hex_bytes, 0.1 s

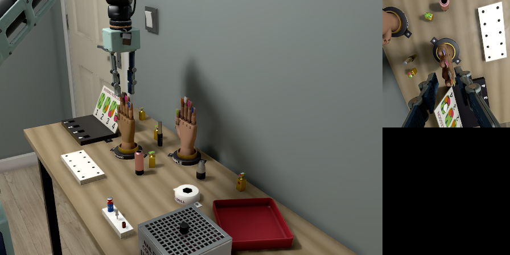R -198 351 1097, 1 100 1, -81 1 -59, 33. Base. Camera 575, 1 40 92, 100 -3 0

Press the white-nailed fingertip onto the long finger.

80988079E800800800B71800800800
